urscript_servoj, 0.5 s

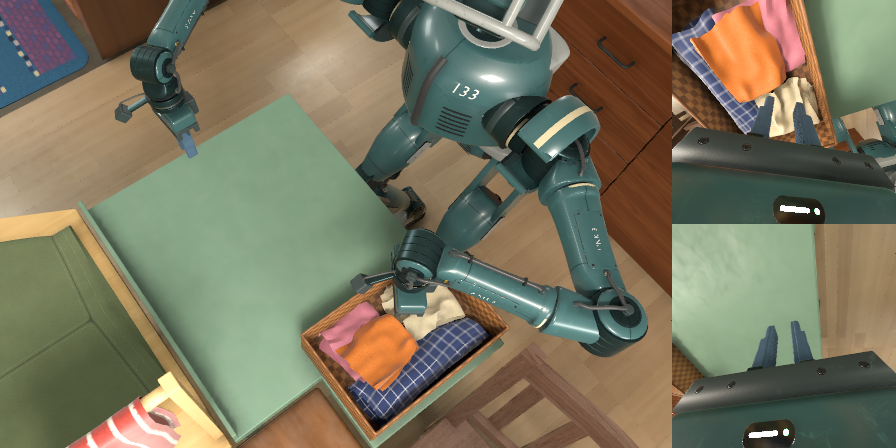R joints 101 52 -103 86 -70 78 31, 518 -261 81, 0 26 -97, -1 -97 -26, 20. L joints 100 61 -88 119 99 -96 23, 388 246 119, 1 0 -100, -59 -81 0, 28. Torso joints 247. Base. Camera 734 437 1212, -28 -31 -91, -79 61 4
servoj([1.7691, 0.9029, -1.8010, 1.4928, -1.2193, 1.3642, 0.5471]) # right
rq_move(208) # right
servoj([1.7371, 1.0665, -1.5425, 2.0801, 1.7214, -1.6778, 0.3928]) # left
rq_move(191) # left
set_torso([0.247])
set_base([0.000, 0.000, 0.0000])

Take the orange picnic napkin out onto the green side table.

servoj([1.6942, 1.1166, -1.5604, 2.1144, 1.6903, -1.6426, 0.7378]) # left
